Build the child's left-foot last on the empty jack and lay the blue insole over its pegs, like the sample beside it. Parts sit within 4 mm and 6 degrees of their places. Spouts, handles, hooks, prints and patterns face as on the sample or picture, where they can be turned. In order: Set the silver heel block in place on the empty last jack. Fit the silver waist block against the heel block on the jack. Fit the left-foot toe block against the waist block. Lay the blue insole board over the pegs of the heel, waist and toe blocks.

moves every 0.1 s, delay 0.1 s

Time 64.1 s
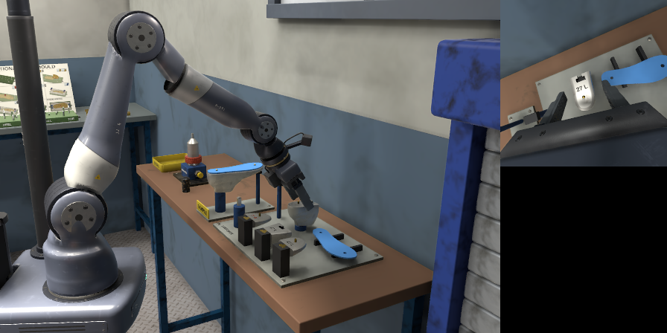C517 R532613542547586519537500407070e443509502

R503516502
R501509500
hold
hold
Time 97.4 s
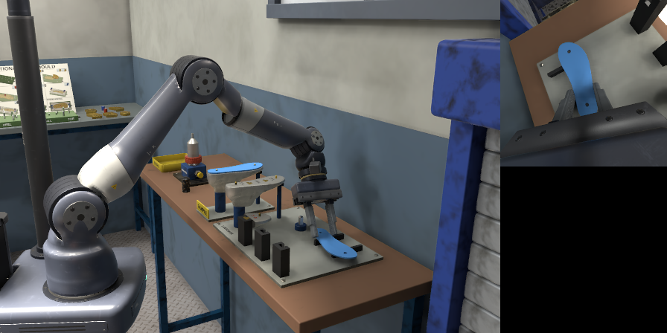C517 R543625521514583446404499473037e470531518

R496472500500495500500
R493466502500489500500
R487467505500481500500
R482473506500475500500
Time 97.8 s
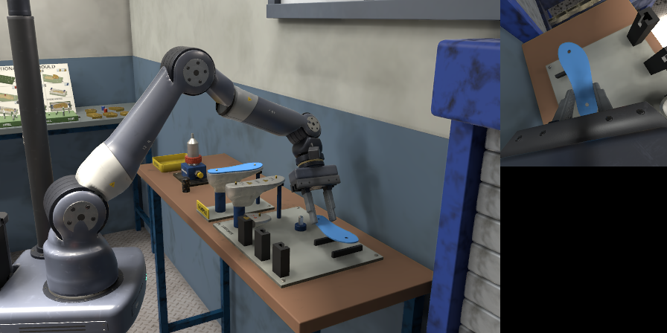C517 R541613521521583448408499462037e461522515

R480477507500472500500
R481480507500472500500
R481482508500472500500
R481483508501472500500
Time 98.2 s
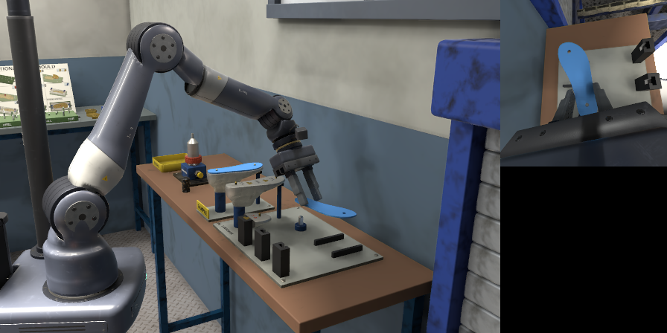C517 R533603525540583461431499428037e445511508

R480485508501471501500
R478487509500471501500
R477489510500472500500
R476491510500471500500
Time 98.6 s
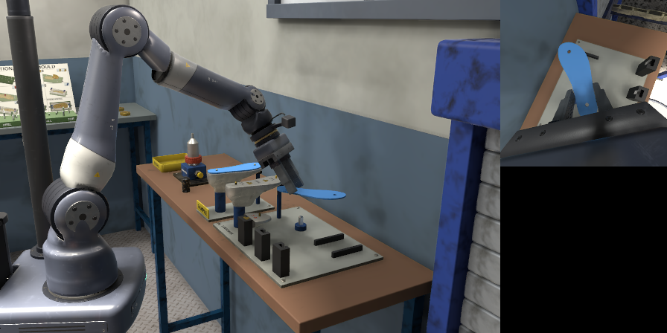C517 R526598528551583479463499407037e433506501

R475492509500471500500
R472493510500472500500
R469495511500472500500
R468496511500473500500
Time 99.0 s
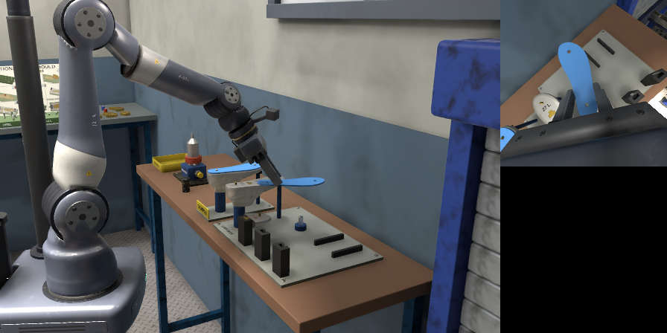C517 R513594534555583506511500401037e416502491

R473496509500480500500
R479497507500487501500
R488499504500493501500
hold
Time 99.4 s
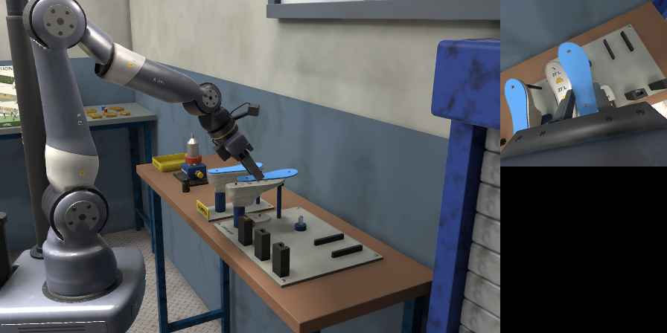C517 R502593537551583520537500407037e409501486

hold
hold
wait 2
R501500499
hold
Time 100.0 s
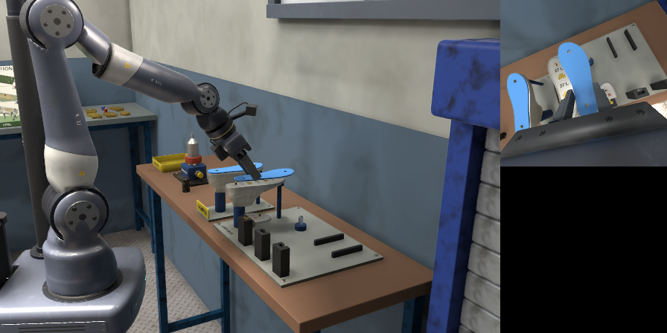C517 R502593538551583521538500407037e409501486

hold
hold
R496500506
R493501514501501500500
R490501521
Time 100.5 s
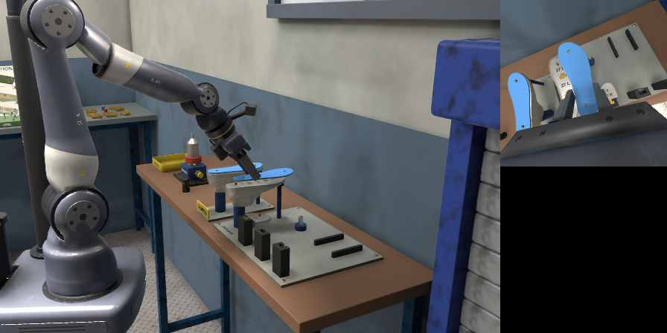C517 R501593539551583521537500407037e409501486

R489502522501501500500
R491505517
R495508509501500501500
R498509503
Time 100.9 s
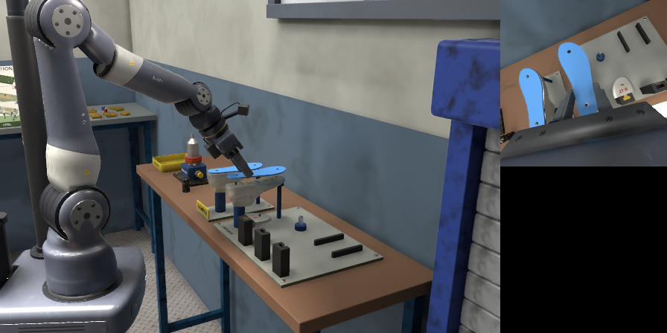C517 R497595548551583521536501407037e412501488

R499509501
R499508500
R500506499
R500505499
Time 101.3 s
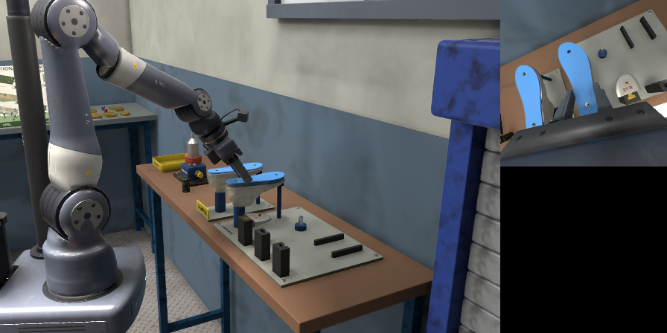C517 R496599548551584521536502407037e413501490

R500505499
hold
hold
R500500499
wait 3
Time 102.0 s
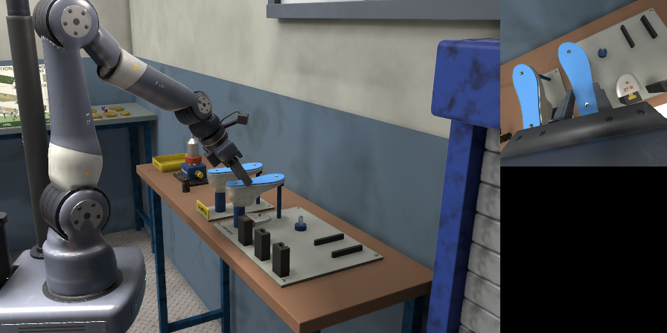C517 R497600548551583521536502407037e414502490

R500500499500500500521
hold
hold
hold
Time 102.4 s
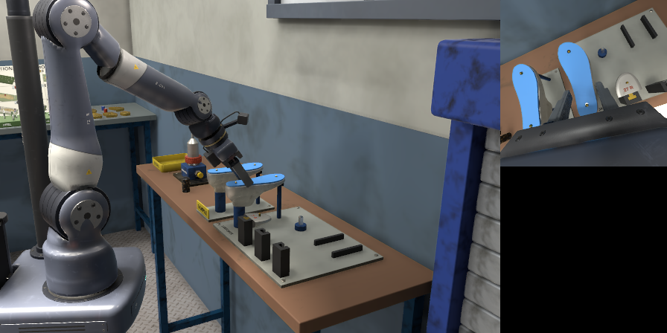C517 R497600548551583521536502407058e414502490

R500499500
R499494499
R497488498500500500522
R491480494
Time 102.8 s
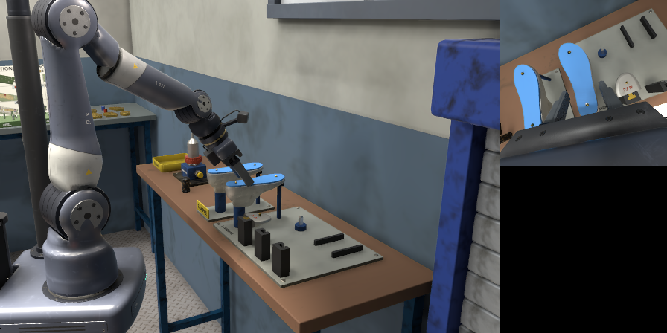C517 R496597548551583521536502407059e413501489

R484473491
R478470489
R476470487
R481477489
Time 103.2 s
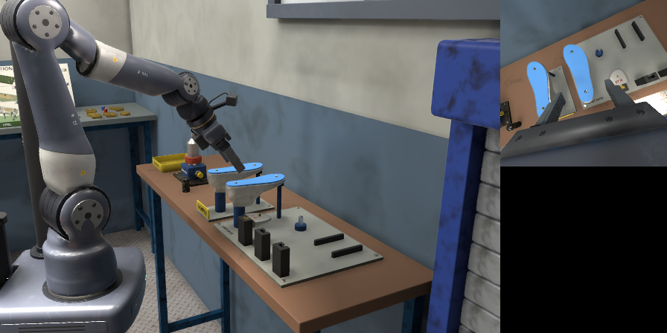C517 R488585544551583521536502407080e400502478

R486484492
R493492496
R498497498
hold
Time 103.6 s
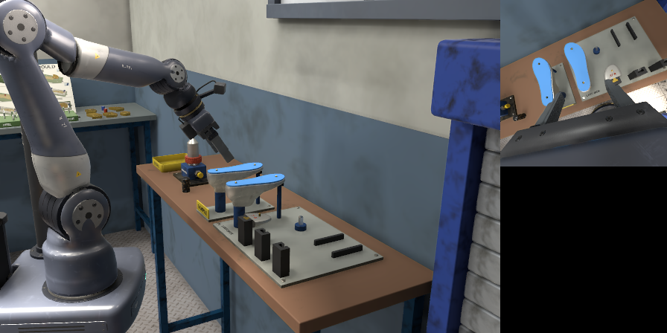C517 R484581542551583521536502407080e396503473

hold
hold
hold
hold
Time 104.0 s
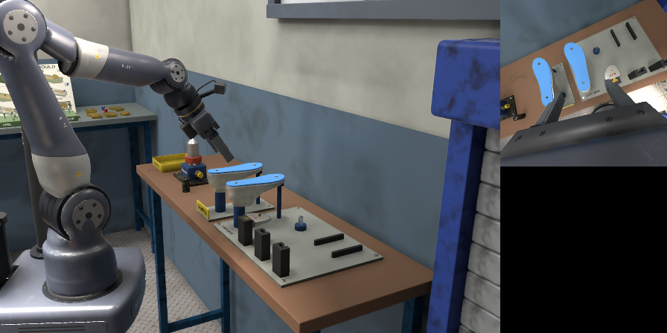C517 R484581542551583521536502407080e396503474

hold
hold
hold
hold
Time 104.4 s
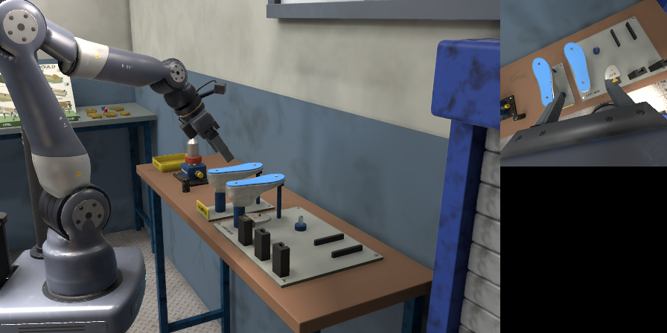C517 R484581542551583521536502407080e396503474

done
